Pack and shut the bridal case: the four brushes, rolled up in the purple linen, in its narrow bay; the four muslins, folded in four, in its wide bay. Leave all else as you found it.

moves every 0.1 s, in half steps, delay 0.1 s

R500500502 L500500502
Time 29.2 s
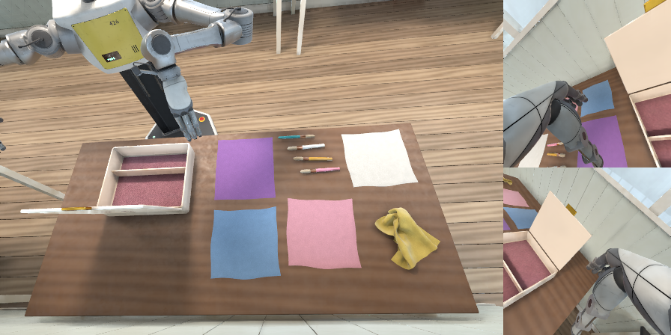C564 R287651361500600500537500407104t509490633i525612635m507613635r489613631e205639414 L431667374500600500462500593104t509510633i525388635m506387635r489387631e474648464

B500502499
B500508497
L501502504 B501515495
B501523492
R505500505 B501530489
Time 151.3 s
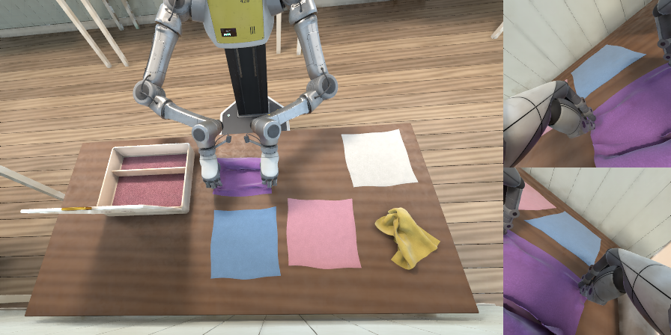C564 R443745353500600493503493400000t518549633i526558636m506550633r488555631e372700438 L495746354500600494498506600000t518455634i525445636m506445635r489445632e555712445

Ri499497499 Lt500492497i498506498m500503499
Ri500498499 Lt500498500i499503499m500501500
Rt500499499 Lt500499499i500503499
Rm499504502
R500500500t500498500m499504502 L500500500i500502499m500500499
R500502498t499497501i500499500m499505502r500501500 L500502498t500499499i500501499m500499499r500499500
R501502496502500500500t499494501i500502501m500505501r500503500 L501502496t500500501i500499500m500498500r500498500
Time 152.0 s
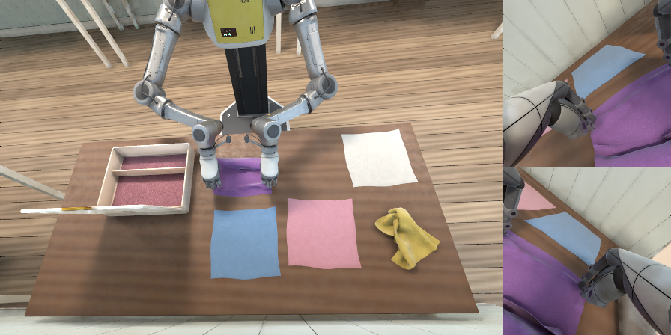C564 R442745353500600493502493400000t518546632i527557636m505555635r488555631e372700438 L495746353500600494498506600000t518456633i525445635m507446635r489445632e555712445

R501502496t498489501i500508501m501509500r500507500 L501502494502500500500t499505501i500493501m500493501r500494500
R501502494t499494501i499504500m501504500r500504500 L501502494t499503501i500496500m500496501r500496500
R501504494502500500500t499494501i499506500m501505500r500505500 L499502494502500500500t499505500i500494500m500494500r500494500
R501504494i499503499r500503500 L499502492502500500500t500501500i500500499m500499500r500499500
R501504494502500498500t499495501i499506500m500506500r500506500 L501504492502500500500t500503500i499497500m500496500r500497500
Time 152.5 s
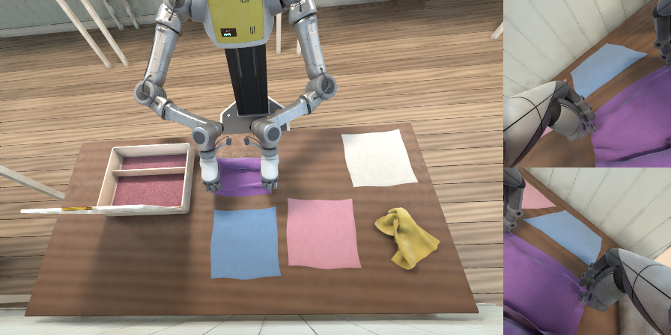C564 R443746351500600495503495400011t516537634i526564636m506563636r488563631e374699437 L494746351500600496498504600006t517460634i525439636m507439635r489438631e553711443

R501506494t500499500i500501499m500502500r500502500 L501504494502500500500t500501500i499500500m500499500r500499500
R501504494502500500500t499497500i500503500m500504500r500504500 L501502492502500500500t499504500i500496500m500495500r500496500
R501504494t500499500i500500499m501501500r500501500 L501502492t500501500i500499500m500499500r500499500
R501504492502500500500t499496500i500504500m501504500r500505500 L501502492502500500500t499503500i500496500m500496500r500496500
R501506494502500500500t500499501i499501500m501501500r500502500 L499504494t500501500i500499500m500499500r500499500
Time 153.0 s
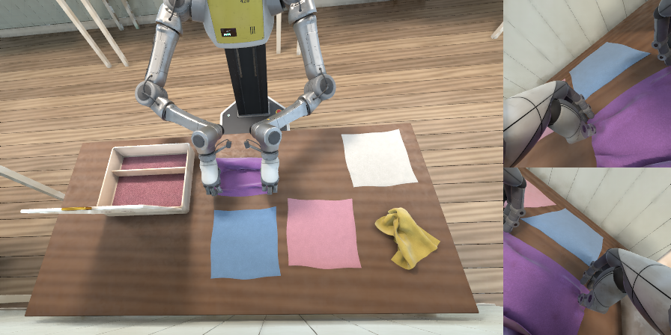C564 R443747349500600497502497400018t516533634i525567635m506567636r488567631e375699436 L495747349500600498498502600011t516463634i525436635m507436635r489436631e552710442

R499506494502500500500t499497500i499504500m500504500r500505500 L499506494t499504500i500496500m500496500r500496500
R499508494t500499500i500501500m500501500r500501500 L501508494502500500500t500501500i500499500m500499500r500499500
R501508496t499496500i500504500m500504500r500504500 L501510496t499504500i500496500m500497500r500496500
R500512498500500500500t500499500i500501500m500501500r501500500 L500512498t500501500i500499500m500499500r500499500
R500510500t499497500i500503500m500504500r500503500 L500510500t499504500i500496500m500496500r500496500
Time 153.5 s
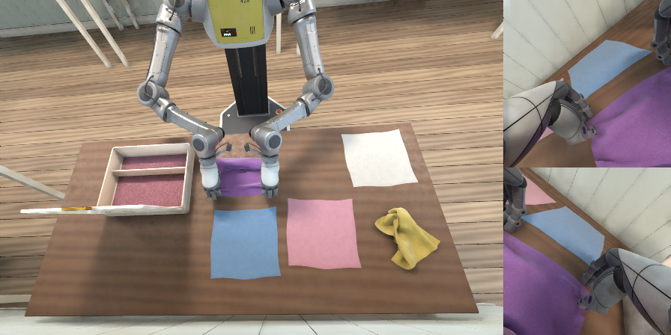C564 R443749347500600499502499400027t515529634i525572636m507572636r489572631e378699435 L495749347500600500498500600020t516467634i525432635m507432635r489431631e550709441

R502508502t499495500i500506500m500506500r500506500 L500506500t499506500i500494500m500494500r500494500
R502504502 L500504502t499509500i500491500m500491500r500491500
L502502502
Ri500501500
hold
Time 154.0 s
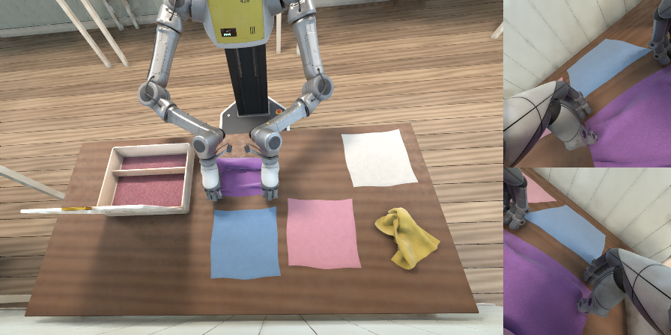C564 R443750347500600499502499400037t514524634i525578636m507578636r488578631e378700435 L495750347500600500498500600038t514476634i525423635m507422635r489422632e550710441

hold
R500502502 L500502502
R500504502 L500504502
R500506502 L500506502
L500506502
R500504502 L500506502
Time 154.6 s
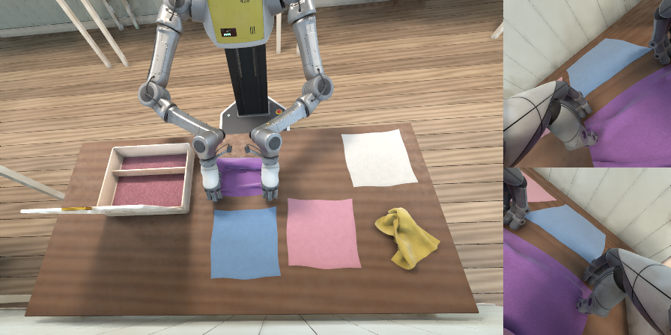C564 R443751347500600499502499400037t514524634i525578636m507578636r488578631e378700435 L495751347500600500498500600038t514476634i525422635m507422635r489422632e550710441

R500506500 L500506502
R500508500 L500508502
hold
R500508502
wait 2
R500508502500502500500t500499500
